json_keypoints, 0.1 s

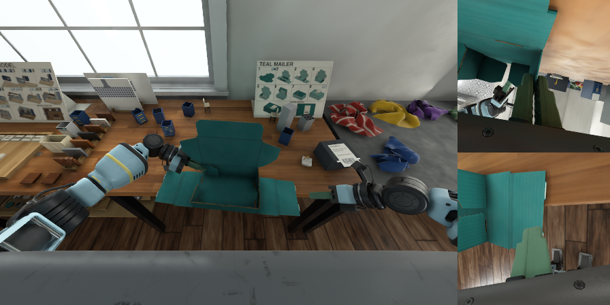R 385 -289 870, 33 55 -77, 18 -83 -52, 0. L 518 103 843, -18 -88 -44, 98 -20 -1, 4. Base. Head 0 50. Camera 165 0 1360, 64 0 -77, 0 -100 0
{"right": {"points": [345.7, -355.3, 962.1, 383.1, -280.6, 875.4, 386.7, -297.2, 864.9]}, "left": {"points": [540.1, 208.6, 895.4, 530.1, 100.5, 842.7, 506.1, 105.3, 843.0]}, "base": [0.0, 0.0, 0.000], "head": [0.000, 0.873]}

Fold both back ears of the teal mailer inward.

{"right": {"points": [346.8, -382.5, 926.5, 376.3, -299.3, 844.6, 379.8, -314.8, 832.5]}, "left": {"points": [539.9, 208.7, 895.3, 528.0, 101.0, 842.7, 508.4, 104.9, 842.9]}, "base": [0.0, -0.1, 0.000]}
